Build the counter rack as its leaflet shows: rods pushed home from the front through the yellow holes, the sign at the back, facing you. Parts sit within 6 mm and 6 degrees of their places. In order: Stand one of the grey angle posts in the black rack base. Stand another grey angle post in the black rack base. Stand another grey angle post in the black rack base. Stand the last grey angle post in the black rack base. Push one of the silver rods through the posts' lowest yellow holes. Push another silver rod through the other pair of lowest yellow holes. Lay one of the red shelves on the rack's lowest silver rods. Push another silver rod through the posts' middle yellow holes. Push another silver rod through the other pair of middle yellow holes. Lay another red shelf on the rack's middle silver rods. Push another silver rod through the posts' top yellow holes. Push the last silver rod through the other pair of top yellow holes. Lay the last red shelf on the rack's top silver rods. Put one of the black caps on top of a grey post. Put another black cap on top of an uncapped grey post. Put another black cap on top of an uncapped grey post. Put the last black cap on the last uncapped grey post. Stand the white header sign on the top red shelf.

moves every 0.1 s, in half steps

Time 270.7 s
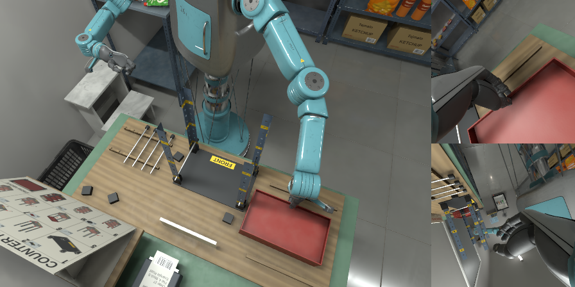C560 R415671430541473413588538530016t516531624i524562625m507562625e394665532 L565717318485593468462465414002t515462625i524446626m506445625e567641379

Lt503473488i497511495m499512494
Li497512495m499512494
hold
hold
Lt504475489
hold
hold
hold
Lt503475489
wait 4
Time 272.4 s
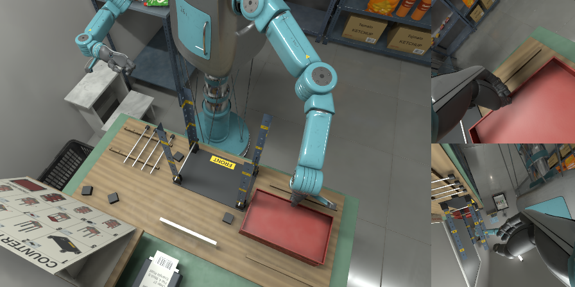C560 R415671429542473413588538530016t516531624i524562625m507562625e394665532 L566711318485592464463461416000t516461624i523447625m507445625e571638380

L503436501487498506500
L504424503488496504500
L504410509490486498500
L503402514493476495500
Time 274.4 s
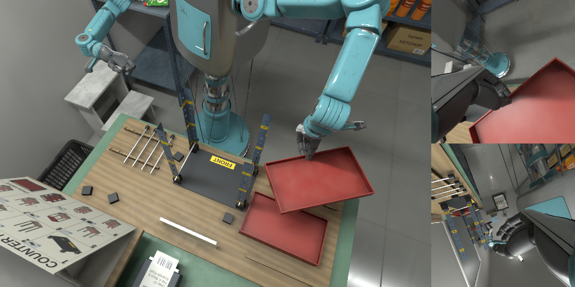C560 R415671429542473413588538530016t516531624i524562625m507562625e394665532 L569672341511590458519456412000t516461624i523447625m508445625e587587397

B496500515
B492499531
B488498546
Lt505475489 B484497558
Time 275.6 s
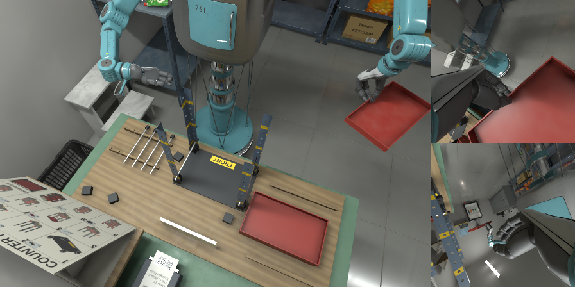C560 R455671414573473437568538563016t516531624i524562625m507562625e395665500 L632672395527590465552455427000t516461624i523446625m507445625e626587454

hold
hold
hold
hold
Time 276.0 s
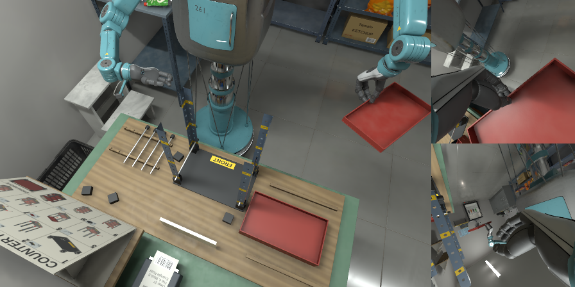C560 R455671414573473437568538563016t516531624i524562625m507562625e395665500 L631672394527590465552456427000t516461624i523447625m507445625e626587453

hold
hold
R495502494499500503500
R490504485496502506500
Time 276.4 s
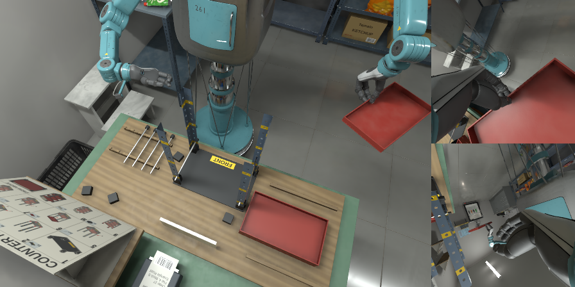C560 R454672413573474437568539562016t516531624i524562625m507562625e395665499 L631672394527590465552456427000t516461624i523447625m507445625e626587453

R484510468493502513500
R476516452491504518500
R469518433491506522500
R465520421490508525500
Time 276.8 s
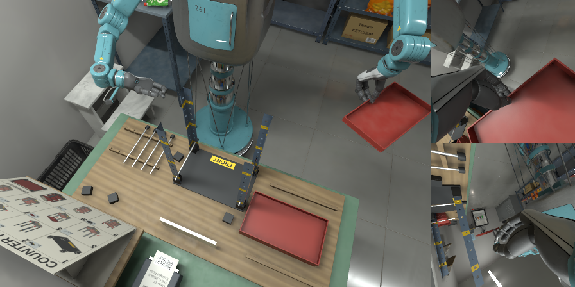C560 R449675402574479436564552557016t515531624i524562625m507562625e397662491 L631672394527590465552456427000t516461624i523447625m507445625e626587453

R467516425491508522500
R473514437496510518500
R483510457497508513500
R489506474499506507500
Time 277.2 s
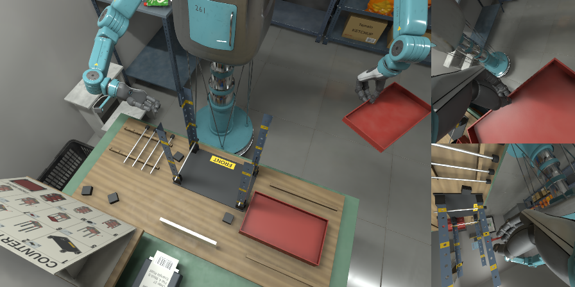C560 R445678390573485433560561552016t515531624i524562625m507562625e401657480 L632672394527590465552456427000t516461624i523447625m507445625e626587453

hold
R498500496
hold
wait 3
L498496501
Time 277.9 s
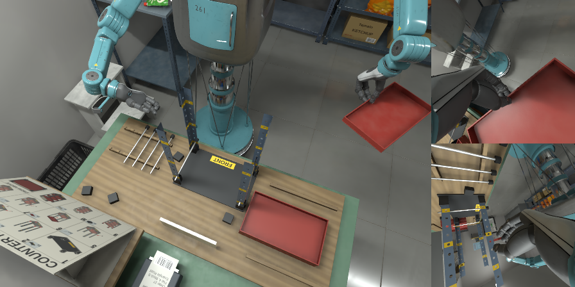C560 R444678389572486432560561551016t515531624i524562625m507562625e401657479 L631672394527590465552456427000t516461624i523447625m507445625e626587453

hold
hold
L500496500
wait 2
B503497500
B511487500
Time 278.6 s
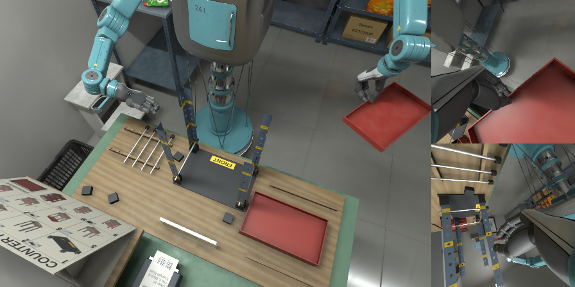C560 R443678388572486432560561551016t515531624i524562625m507562625e401657479 L631672394527590465552456427000t516461624i523447625m507445625e626586453

B520475501
R490504498500500500500 B528466501
B530464501
B527467501
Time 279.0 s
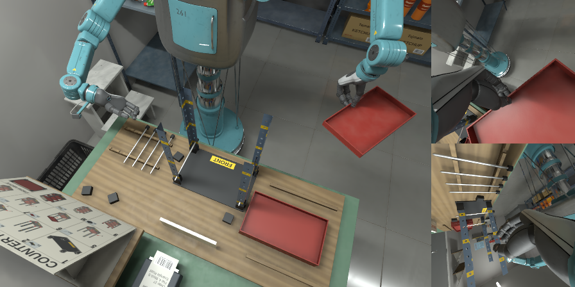C560 R424678383572486433560561551016t515531624i524562625m507562625e384657474 L612671389527590465552455427000t515461624i523447625m507445625e609587449

B520476501
B510489501
hold
hold
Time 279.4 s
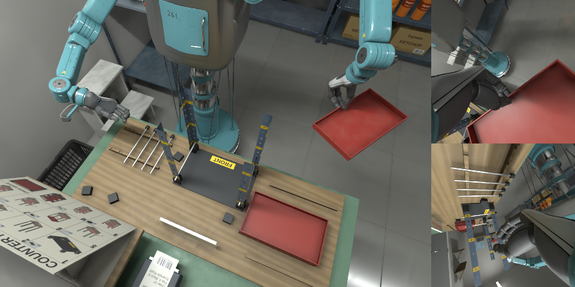C560 R420678381573486433560561552016t515531624i524562625m507562625e376657471 L607672387527590465552456427000t515461624i523447625m507445625e601586446

hold
hold
hold
hold
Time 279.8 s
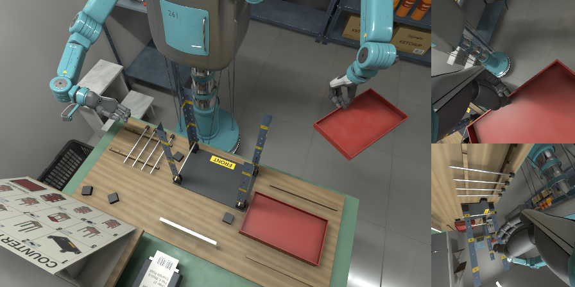C560 R420678381573486433560561552016t515531624i524562625m507562625e376657471 L607672387527590465552456427000t515461624i523447625m507445625e602586447

hold
hold
hold
hold
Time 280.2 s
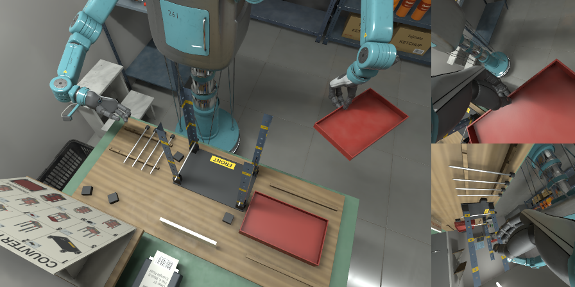C560 R420678381573486433560561552016t515531624i524562625m507562625e376657471 L607672387527590465552456427000t515461624i523447625m507445625e602586446

L511506508497498499500
L522514518496496502500
L535522525495496503500
L544528529496494504500
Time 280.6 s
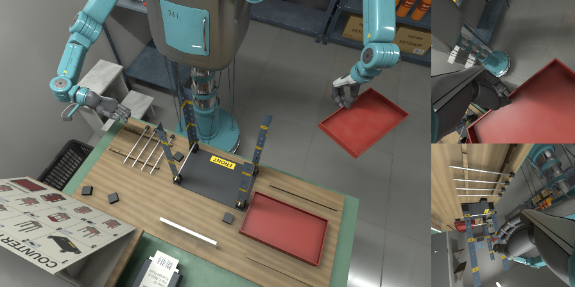C560 R420678381573486433560562552016t515531624i524562625m507562625e376657471 L612676391526590464555455430000t515461624i523447625m507445625e602587448

L556540539494492505500
L568554546494490505500
L573564551492490506500
L572570549492490506500
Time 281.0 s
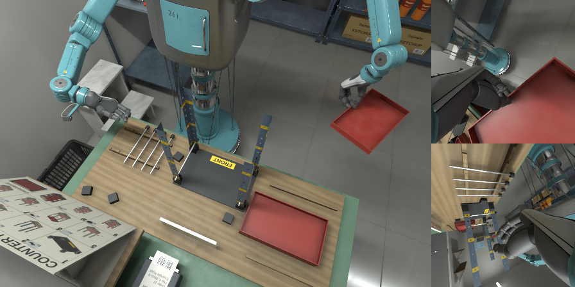C560 R420678381573486433560562552016t515531624i524562625m507562625e376657471 L626688401524590462563456435000t516461624i523447625m507445625e605591452

L568576542494490505500
L565582532496492502500
L555590512498492501500
L544594494498494501500
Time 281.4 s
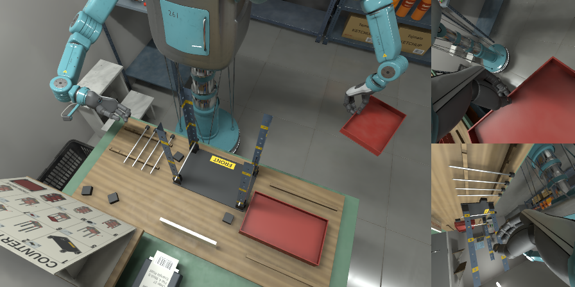C560 R420678381573486433560562552016t515531624i524562625m507562625e376657471 L639707406523590462568458440000t516461624i523446625m507445625e607604448

L522588464500496500500
L504576440503498496500
L479556419503500496500
L462536407503502496500
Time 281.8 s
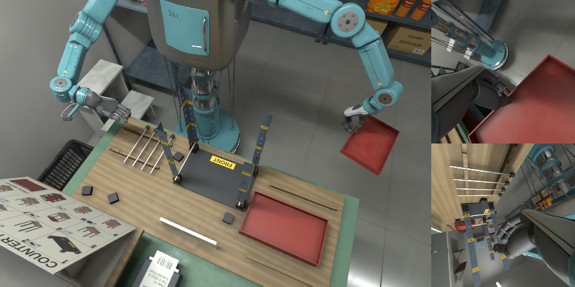C560 R420678381573486433560562552016t515531624i524562625m507562625e376657471 L639721392522591464568459440000t517461624i523446625m507446625e602625433

L447516403503504496500
L437500406504504498500
L431484412504504498500
L427472416505506497500
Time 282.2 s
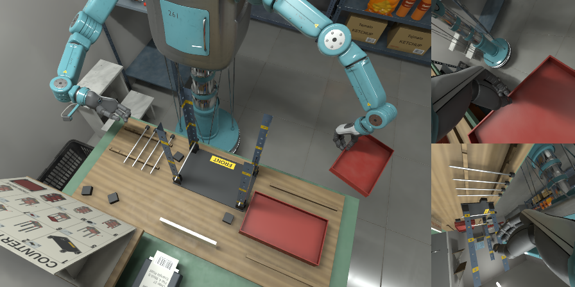C560 R420678381573486433560562552016t515531624i524562625m507562625e376657471 L625721373521592467566462436000t517461624i523446625m507446625e593634421

L426460423505508497500
L426452428504508498500
L427444431503508496500
L429436435503508496500e457476454
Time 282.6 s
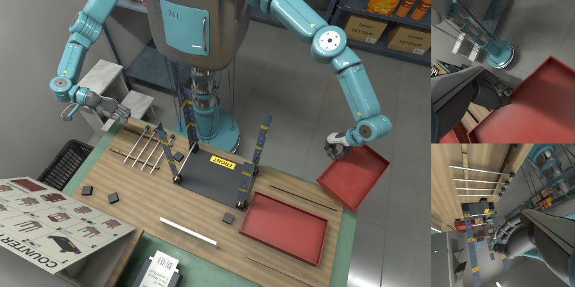C560 R420678381573486433560561552016t515531624i524562625m507562625e376657471 L610710358521593470562464430000t516461624i523446625m507446625e585632413

Re497500499 L432430440501510497500e459470458
L434426444499512498500e469466464
Re495512503 L435422450499512498500e478464473
L436416454497512499500e479456475
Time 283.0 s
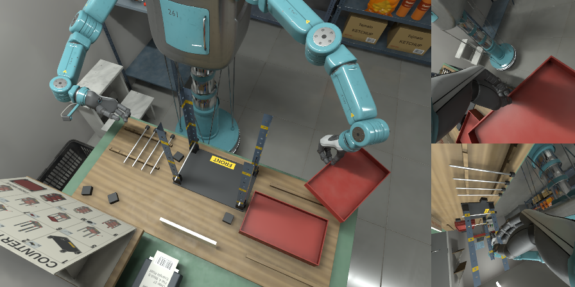C560 R420679381573486433560561552016t515531624i524562625m507562625e377656471 L596695347518594470556465425000t516461624i523446625m507445625e577625405

Re496508502 L437416460496514497500e484458481
L436410463495514498500e487456487
Re495508503 L438412471495514498500e488458490
L437408473494516501500e487452491
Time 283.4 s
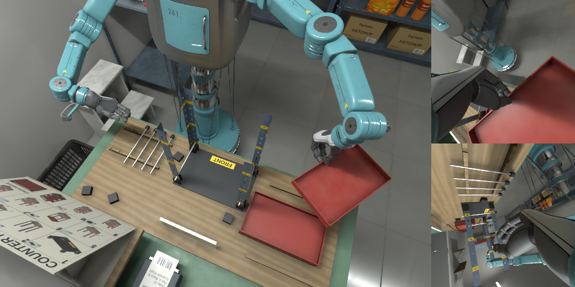C560 R420679381573486433560562552016t515531624i524562625m507562625e377656471 L582676339515593466547463420000t516460624i523446625m507445625e574616402

Re495510503 L438408480494516501500e491456496
L437404482492516502500e494454496
L437410491491518500500e498456501
L434404493489518501500
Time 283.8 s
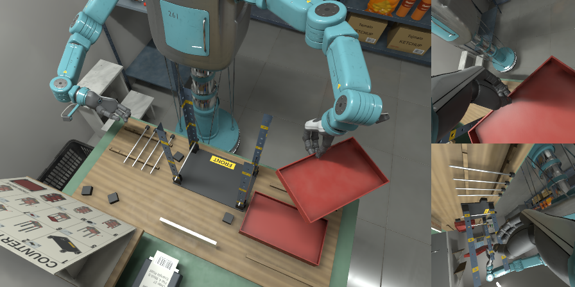C560 R420678381573486433560561552016t515531624i524562625m507562625e376657471 L569657336510591461537460416000t516460624i523446625m507445625e572607401

L433408500489518501500
L430410504488520499500
L425414511488522499500
L421420517490524498500
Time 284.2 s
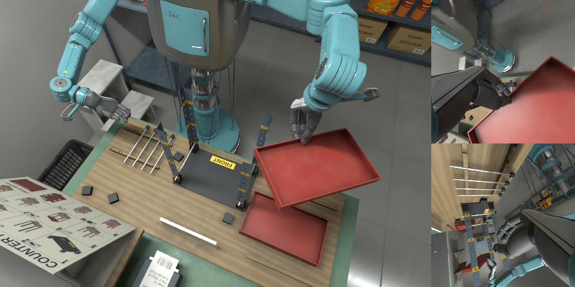C560 R420678381573486433560562552016t515531624i524562625m507562625e376657471 L553638337503588453524454415000t516461624i523446625m507445625e571598403

L416430524490526498500
L410442534492528497500
L405456543494530496500
L406470549496532496500
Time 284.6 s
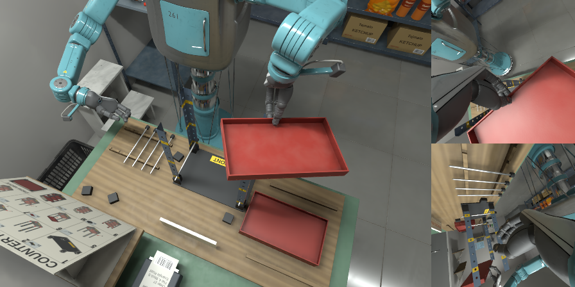C560 R420678381573486433560561552016t515531624i524562625m507562625e376657471 L534628344495586450505450413000t516461624i523446625m507445625e568592403

L407476556496536497500
L411480563498536496500
L420482567502536495500e481478498
L429486569504536494500e479468504
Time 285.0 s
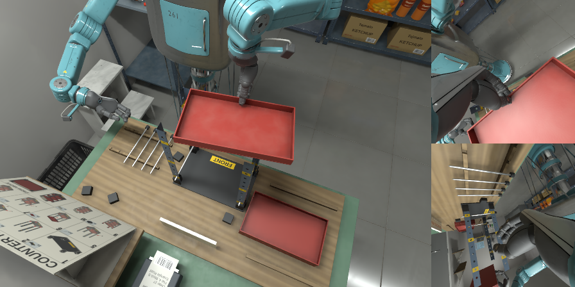C560 R420678381573486433560562552016t515531624i524562625m507562625e376657471 L515624357486587453480451415000t516461624i523446625m507445625e565589403

L446490561505532493500e480468505
L463500547507524492500e482476504
L480514528504514496500e491484504
L491528513502506499500e501498502
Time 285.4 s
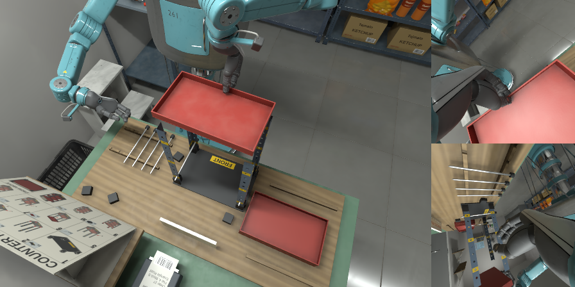C560 R420678381573486433560561552016t515531624i524562625m507562625e377657471 L508626366484590459465456417000t516460624i523447625m507445625e561583404

L498528505500502500500e504506498
L501524502e506508499
L500512500e504504500
hold
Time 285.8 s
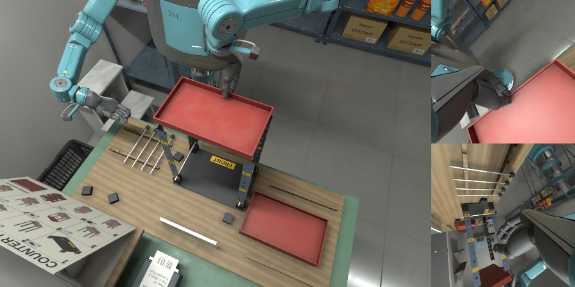C560 R420678381573486433560561552016t515531624i524562625m507562625e376657471 L508630366484590460465457417000t516461624i523447625m507445625e561585403

hold
hold
hold
hold
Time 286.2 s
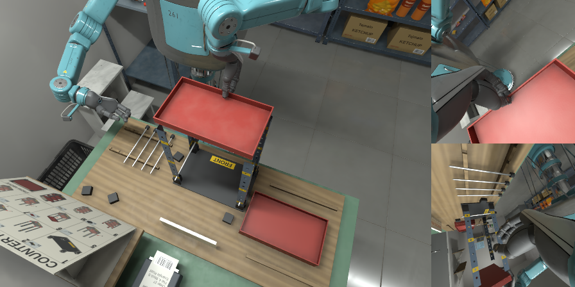C560 R420678381573486433560562552016t515531624i524562625m507562625e376657471 L508630366484590460465457417000t516461624i523447625m507445625e561585403

L501498502499502503500
hold
hold
hold
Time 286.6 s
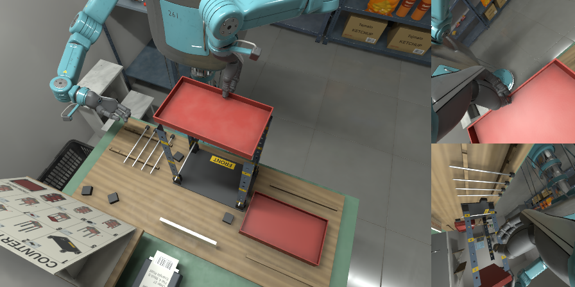C560 R420678381573486433560561552016t515531624i524562625m507562625e376657471 L508630366483590461464457417000t516461624i523447625m507445625e561585403

L500500500496498502500
L500504500
L501508502
L499510503498498501500
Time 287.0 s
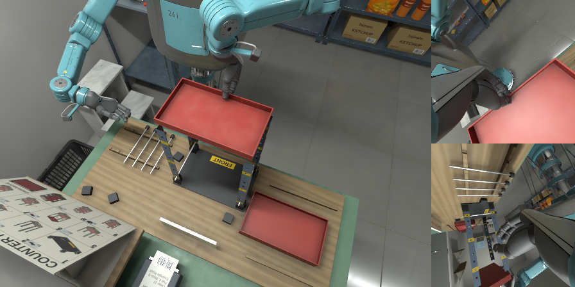C560 R420678381573486433560561552016t515531624i524562625m507562625e376657471 L508632366483590460465456417000t516461624i523447625m507445625e562585403

L499510503
L501508502498498501500
L501508502
L501510502496498502500
